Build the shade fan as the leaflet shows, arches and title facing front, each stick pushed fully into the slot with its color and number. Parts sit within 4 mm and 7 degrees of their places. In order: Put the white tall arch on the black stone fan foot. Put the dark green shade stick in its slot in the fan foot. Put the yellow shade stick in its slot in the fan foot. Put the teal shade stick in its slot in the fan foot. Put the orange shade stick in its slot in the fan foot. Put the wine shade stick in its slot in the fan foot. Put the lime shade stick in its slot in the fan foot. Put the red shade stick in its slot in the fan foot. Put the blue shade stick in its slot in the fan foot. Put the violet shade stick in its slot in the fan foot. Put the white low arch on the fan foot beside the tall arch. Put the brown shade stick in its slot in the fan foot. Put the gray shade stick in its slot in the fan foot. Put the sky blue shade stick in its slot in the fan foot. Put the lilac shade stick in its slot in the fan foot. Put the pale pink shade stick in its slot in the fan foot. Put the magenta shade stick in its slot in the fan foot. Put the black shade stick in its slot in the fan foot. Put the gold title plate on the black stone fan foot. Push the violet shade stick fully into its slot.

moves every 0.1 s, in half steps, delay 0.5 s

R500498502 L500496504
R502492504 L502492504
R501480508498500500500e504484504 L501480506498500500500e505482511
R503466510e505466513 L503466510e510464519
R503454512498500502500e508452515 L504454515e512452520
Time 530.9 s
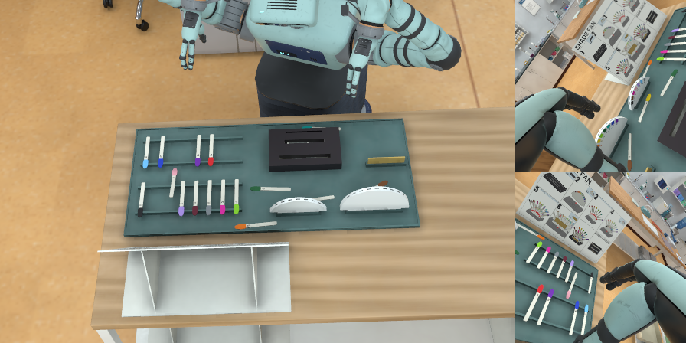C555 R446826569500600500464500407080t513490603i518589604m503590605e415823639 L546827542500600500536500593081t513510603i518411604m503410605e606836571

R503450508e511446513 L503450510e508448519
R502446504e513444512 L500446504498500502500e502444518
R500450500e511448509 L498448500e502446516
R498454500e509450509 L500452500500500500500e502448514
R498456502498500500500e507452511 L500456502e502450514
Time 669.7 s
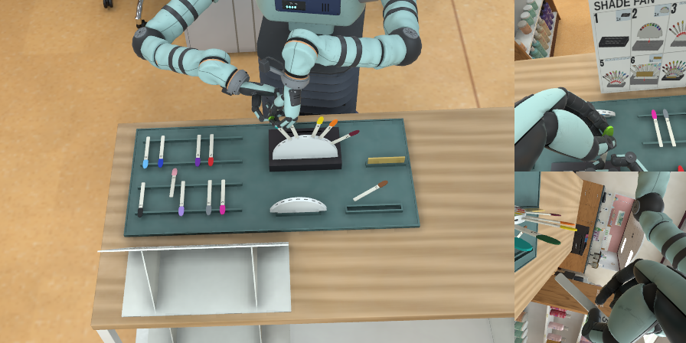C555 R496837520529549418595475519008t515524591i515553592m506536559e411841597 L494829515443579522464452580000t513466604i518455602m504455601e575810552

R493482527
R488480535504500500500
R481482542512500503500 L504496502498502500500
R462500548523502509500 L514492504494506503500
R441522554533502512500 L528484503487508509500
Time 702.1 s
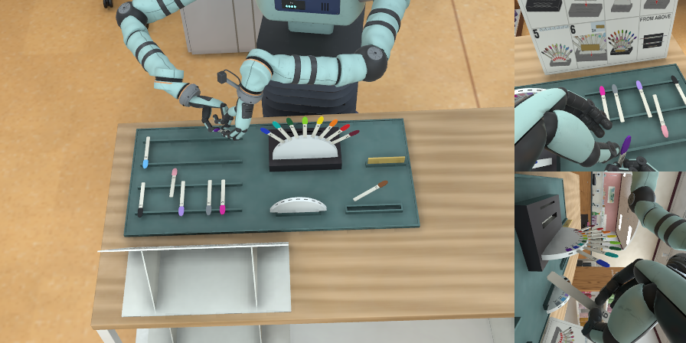C555 R460868537525561425592462500000t514528591i516545591m506537556e394849633 L463854530439574528479450584016t513475605i520446605m505446605e556827555

L493498509498484480500
L491498509498484480500
L491500509498486480500
L493504509498486482500
L493510507500488486500
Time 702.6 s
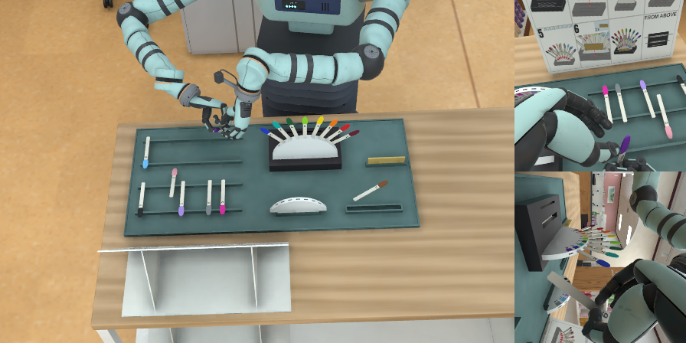C555 R460868537526561425592462500000t514528591i516545591m506537556e394850633 L462855531444579524469453583016t513475605i520446605m505446605e551823557

L491518507
L491522507498498498500
L495514505
hold
hold
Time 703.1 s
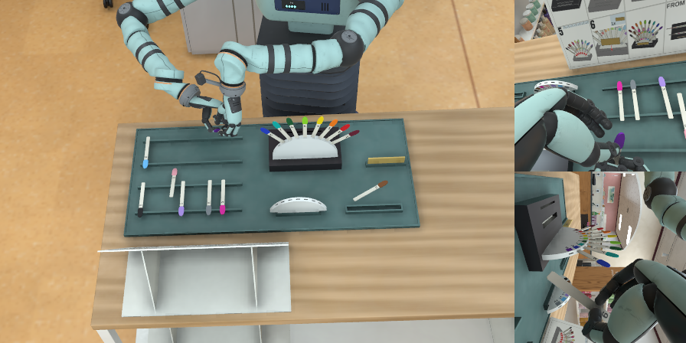C555 R460868537526561425592462500000t514528591i516545591m506537556e394849633 L459857532456588517451460577016t513475605i520446605m505446605e539818563

hold
Lt500494499i499503499m499503499
hold
Lt500494499i499503499m499503499
L504496502t501494499i499503499m499503499
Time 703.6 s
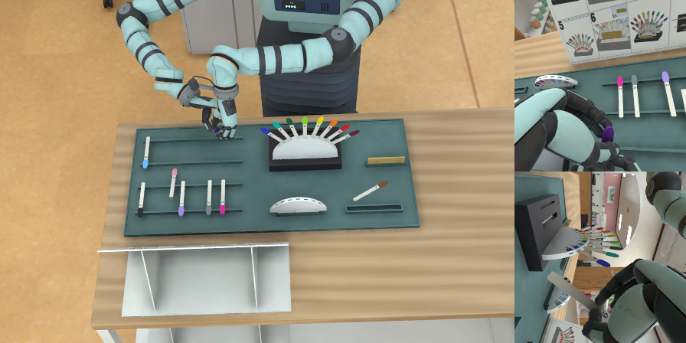C555 R460868537526561425592462500000t514528591i516545591m506537556e394849633 L457860533457589516449461577016t513475605i520446605m505446605e536820565

Lt501494499i499503499m499503499
Lt501494499i499503499m499503499
Lt501494498i500503499m500503498
Lt501494498i500503499m500503499
Lt501494498m500503499
Lt500494498i500503499m500503499
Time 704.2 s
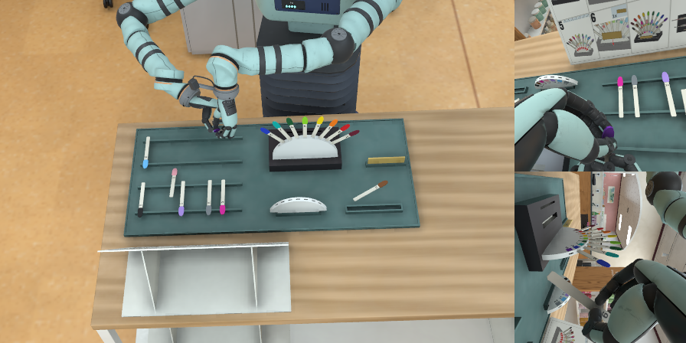C555 R460868537526561425592462500000t514528591i516545592m506537556e394849633 L457860533457589516449461577003t513467604i518451604m504451604e536820565

Lt500493497
hold
Rt501504498i500498500
Rt501501502i499503505m499499503
Rt500492510i498516513m499500518
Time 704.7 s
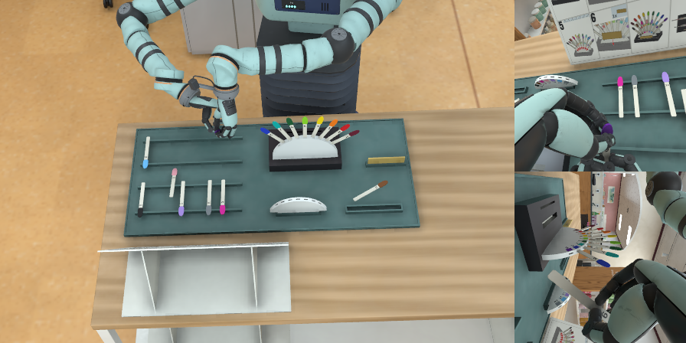C555 R460868537526561425592462500000t514528591i516545592m506537556e394849632 L457860533457589516449461577000t514464603i519452603m503453603e536820565

Rt499475514i499532514m498519541
Rt498464510i504535508m499546545
Rt500470504i503526500m499547531
Rt500484500i505513498
Rt499493499i503506498m502517500
Rt499497499m502510499
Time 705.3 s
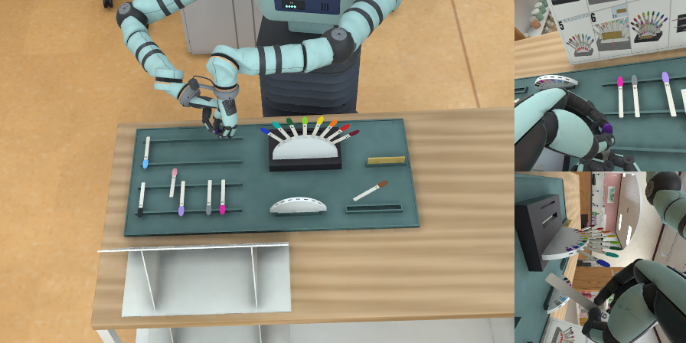C555 R460868537526561425592462500015t515521600i514561605m505536575e394849633 L457860533457589516449461577000t514463603i519452603m503453603e536820565

hold
Rt500503501i501499500m500496500
Rt500509501i501494500m500488500
Rt500514501i501491500m500487500
Rt500513500m500488500
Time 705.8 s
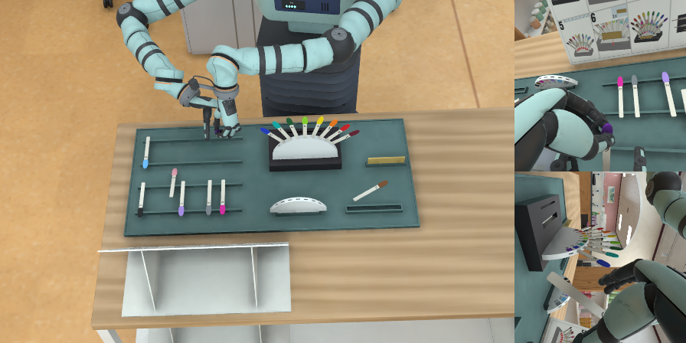C555 R460868537526561425592462500080t513491604i519586605m505585605e394849633 L457860533457589516449461577000t514463603i519452603m503453603e536820565

Rt499510499i500492499m500488500
Rt499511499i500491499m500488500
Rt500513500i500490500m500488500
Rt500513500i500488500m500488500
Rt500511500i500488500m500495500
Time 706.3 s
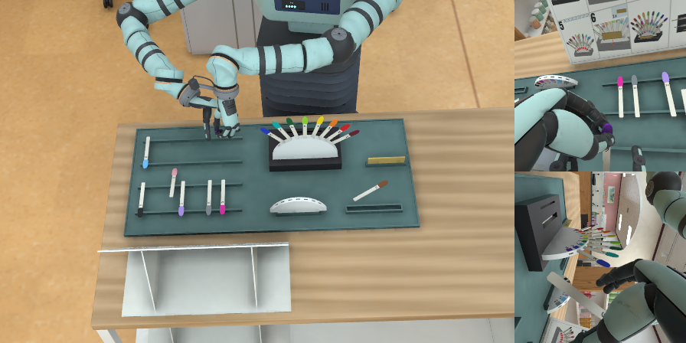C555 R460868537526561425592462500061t513503605i520576606m505576605e394849633 L457860533457589516449461577000t514463603i519452603m503453603e536820565

Ri500492500m500495500
Rt500502500i500494500m500497500
Rt500502500
hold
Rt500501500m500499500
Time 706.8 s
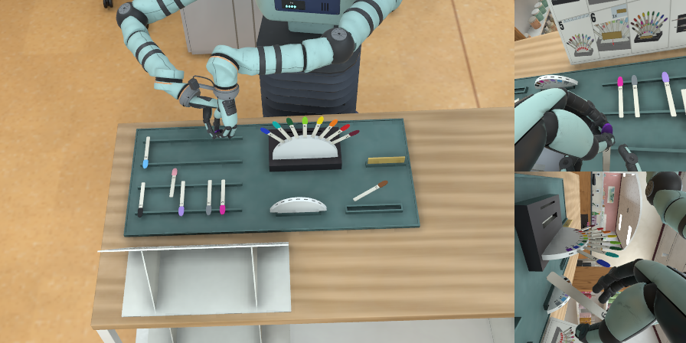C555 R460868537526561425592462500031t513518604i520563606m505559605e394849633 L457860533457589516449461577000t514463603i519452603m503453603e536820565

Rt500501500i500498500m500499500 L504496502500502500500
Rt501504499i499497499m500497499 L508496503498506496500
R502496504t500501500i499500500m500500501 L514496502495514491500
R499488512i500501500m500501500 L518496502491522489500
R497480522 L524494503490528485500
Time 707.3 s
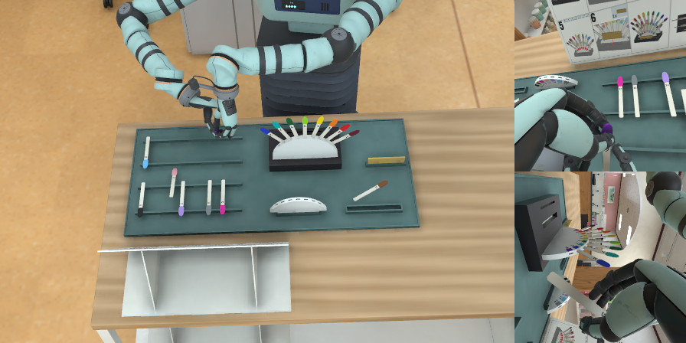C555 R460868537526561425592462500020t512523604i520555605m505556605e394849633 L457860533457589516449461577000t514463603i519452603m503453603e536820565

R495474528502502496500 L528492503488534480500
R487470527509506493500m500498499 L530492503486538478500
R468468514518512488500 L530492503487538476500m500502499
R452470500526518483500e488458515 L530494503487538476500
R436476480533522478500e492460501 L528498503486538478500
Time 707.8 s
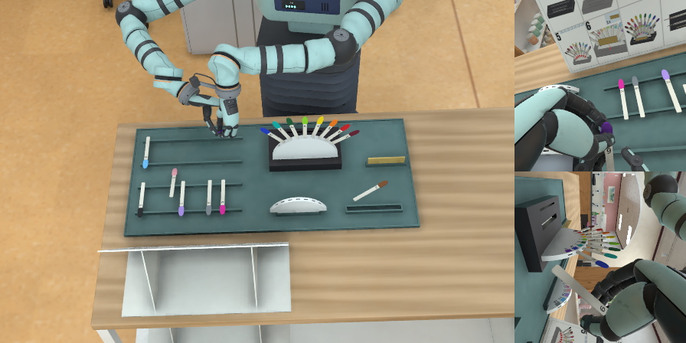C555 R459865540525562425592462500019t513524604i520555605m505557606e393848635 L462860533470594517462472588000t515463603i519450604m503454602e539819563

R426480463537524476500 L526502503486536480500
R426482459535524478500 L522502501490530483500
R436484462531522479500e503496478 L520506504494522485500
R451486474522518484500e504504480 L520508504495512491500
R467488486515512492500 L520510502498506498500
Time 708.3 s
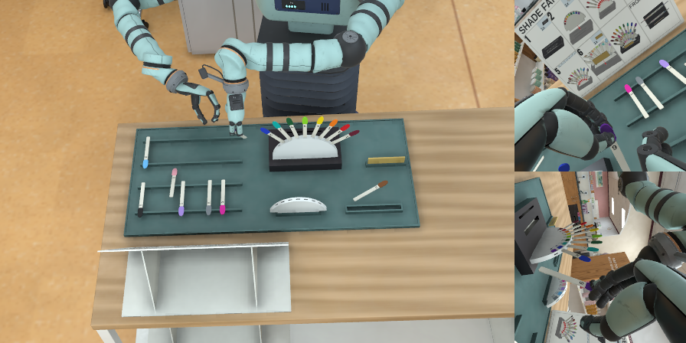C555 R448859541525572435585451479018t513524604i520555605m505555605e390837640 L469860534494599511490488599000t514463602i519451603m503454602e545819560

R485490494508506497500 L514504504
L508500503500500500500
hold
hold
L502496504497500494500
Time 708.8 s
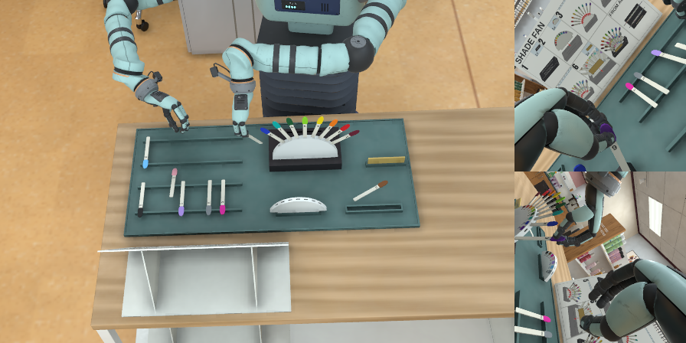C555 R431856532529582451570447452018t513524604i520555605m505555605e390834635 L475862533506600504508495600000t514463602i519451603m503454602e550821557

L502496504491500487500
L502498504489502487500
L504498504489502487500
L504498504490500485500
L504496504490500485500
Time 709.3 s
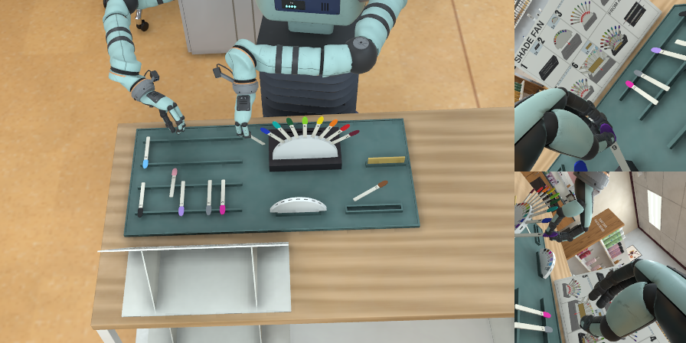C555 R431856532528583452570448451018t513524604i520555605m505555605e390834635 L475863533509600503508496600000t514463602i519451603m503454602e549821557

L504498504490502485500
L504498504490502485500
L502498504490502485500
L502498504490502485500
L504498504489500487500
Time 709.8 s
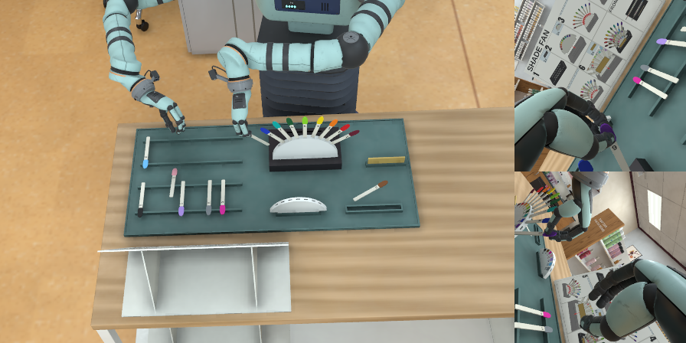C555 R431856532528583452570448451018t513524604i520555605m505555605e390834635 L476863534523597493509505599000t514463602i519451603m503454602e544818560

L504498504489500487500
L504498504492502485500
L504498504493502487500
L504498504495500493500
hold
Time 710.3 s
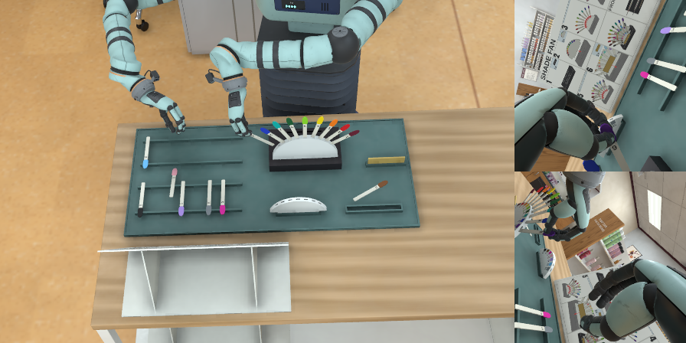C555 R431856532528583452570448451018t513524604i520555605m505555605e390834635 L476863534538591483512514598000t514463602i519451603m503454602e538817563

L504496502
hold
hold
L504498502496498500500
L504500504492496501500
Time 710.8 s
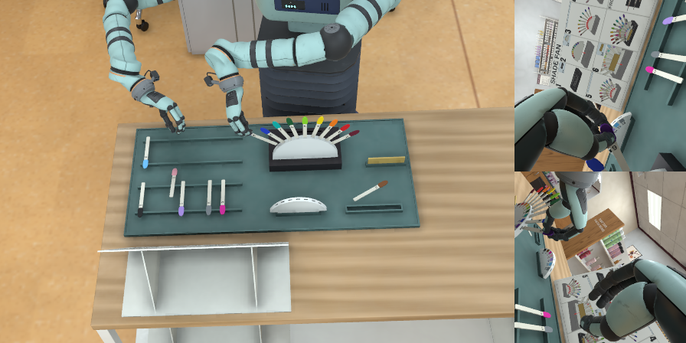C555 R431856532528583452570448451018t513524604i520555605m505555605e390834635 L477864534544587479514517598000t514463602i519451603m503454602e535817566

L503500506492496501500
L504500504494498499500
L506498503496498500500
L508498503
L508500503
L508500503
